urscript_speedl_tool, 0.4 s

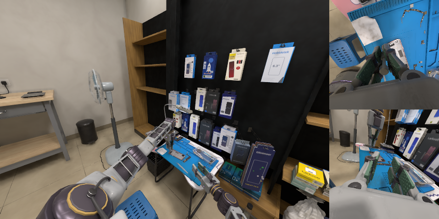R 216 610 557, -35 4 93, 94 0 35, 34. L 42 617 777, 0 100 1, 72 -1 70, 9. Camera 690, 0 33 94, 100 0 0

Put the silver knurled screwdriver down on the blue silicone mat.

speedl(in_tool([0.000, 0.000, 0.000, 0.00, 0.00, 0.00]), a=5) # right
rq_move(177) # right
speedl(in_tool([0.004, -0.005, -0.076, 0.00, 0.00, 0.00]), a=5) # left
rq_move(254) # left
